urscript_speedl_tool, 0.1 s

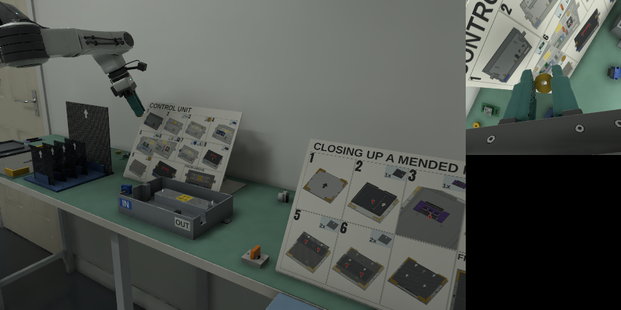R -325 204 1214, 41 90 14, 11 10 -99, 23. Base. Camera 452, 0 29 96, 100 -1 0

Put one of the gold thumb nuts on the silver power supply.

speedl(in_tool([0.041, 0.217, 0.135, -0.23, 0.04, 0.13]), a=5)
rq_move(255)
set_base([0.000, 0.000, 0.00])
